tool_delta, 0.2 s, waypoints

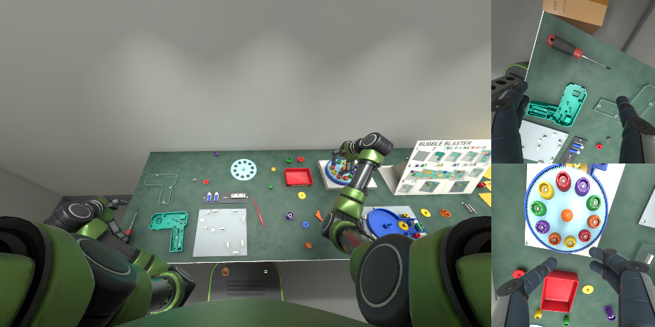R 471 687 471, 1 100 -4, 32 -4 -94, 48, tips 0 -33 146, 12 32 146, -12 32 147. L -481 651 192, 0 100 1, -34 -1 94, 126, tips 0 75 145, 12 -74 147, -12 -74 147. Base. Head 0 54. Camera 1565, 0 81 58, 100 0 0

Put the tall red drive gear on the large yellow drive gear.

R470441507502501490500t500500500i500500500m500501499 L500500500 B500500500
